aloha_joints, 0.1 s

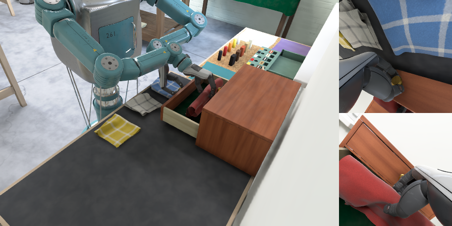R joints 72 4 -85 86 -1 -80 84, 597 63 107, 46 2 -89, 89 4 46, 23, tips 14 21 125, 20 59 126, 4 60 127. L joints 70 27 -102 124 0 -80 -25, 471 57 64, 93 26 -26, -5 78 62, 2, tips 16 -36 123, 20 -60 125, 5 -47 121. Torso joints 275. Base. Camera 926 -669 687, -43 61 -67, 78 62 6
[1.225, 0.476, -1.777, 2.156, 0.002, -1.403, -0.434, 0.02, 0.016, -0.036, 0.123, 0.020, -0.060, 0.125, 0.005, -0.047, 0.121, 1.262, 0.068, -1.488, 1.507, -0.009, -1.394, 1.470, 0.24, 0.014, 0.021, 0.125, 0.020, 0.059, 0.126, 0.004, 0.060, 0.127, 0.275, 0.000, 0.000, 0.000]

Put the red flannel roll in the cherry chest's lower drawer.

[1.224, 0.474, -1.775, 2.158, 0.008, -1.399, -0.433, 0.00, 0.020, -0.061, 0.112, 0.020, -0.038, 0.116, 0.005, -0.045, 0.121, 1.242, 0.069, -1.490, 1.496, -0.010, -1.382, 1.474, 0.09, 0.016, 0.047, 0.118, 0.020, 0.044, 0.120, 0.005, 0.051, 0.123, 0.275, 0.000, 0.000, 0.000]
